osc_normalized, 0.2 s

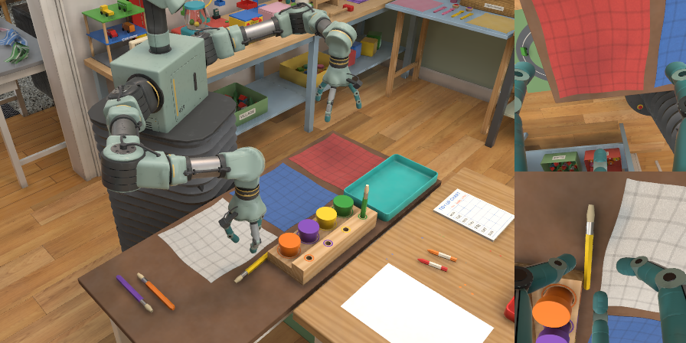R 460 -360 99, -1 -2 -100, -73 69 0, 48, tips 0 -38 147, 25 14 147, -25 15 147. L 517 231 204, 0 0 -100, 0 -100 0, 142, tips 0 82 147, 71 -41 147, -71 -41 147. Base. Camera 869 -1228 1009, -32 74 -59, 92 39 -1

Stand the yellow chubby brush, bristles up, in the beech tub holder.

[0.033, -0.021, -0.001, -0.005, 0.003, 0.138, 0.50, 0.000, 0.057, 0.000, -0.002, 0.003, 0.001, 0.027, -0.012, 0.000, 0.000, 0.000, 0.000, 0.000, 0.000, 0.000, -1.00, 0.000, 0.000, 0.000, 0.000, 0.000, 0.000, 0.000, 0.000, 0.000, 0.000, 0.000, 0.000]
